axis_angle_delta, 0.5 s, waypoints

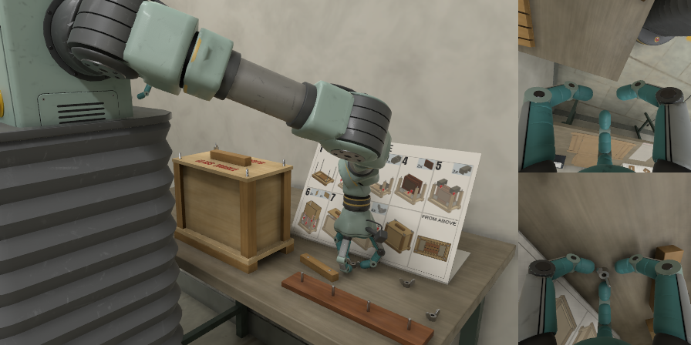R 535 -308 800, 0 0 -100, -60 80 0, 32, tips 0 -24 133, 21 12 133, -21 12 133. L 403 420 1159, 0 0 -100, -66 -75 0, 37, tips 0 27 133, 23 -13 132, -23 -13 132. Base. Camera -227 -738 1261, 69 67 -26, 69 -72 -1

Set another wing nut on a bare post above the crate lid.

right position: 0.0 0.0 -0.1; rotation: 0.12 -0.99 -0.06 0.3; gripper: 2.0; thumb: 0.0 0.6 0.0; index: -0.6 -0.3 0.0; middle: 0.6 -0.4 0.0
left position: 0.0 0.0 0.0; gripper: 3.7; thumb: 0.0 0.1 0.0; index: 0.0 0.0 0.0; middle: 0.0 0.0 0.0
base: 0.0 0.0 0.0
